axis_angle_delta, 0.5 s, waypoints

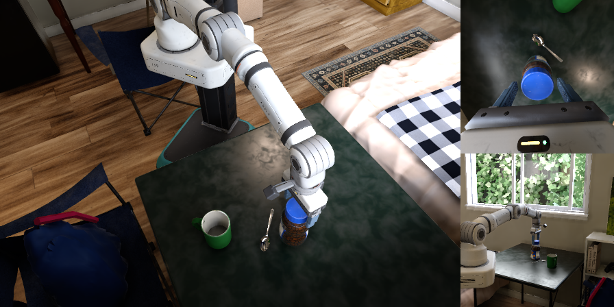R 490 626 862, -1 -1 -100, -57 -82 1, 83. Camera 890 687 1610, -51 -32 -80, -46 89 -6

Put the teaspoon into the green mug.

position: -0.1 0.0 2.5; rotation: 0.30 -0.17 -0.94 0.2
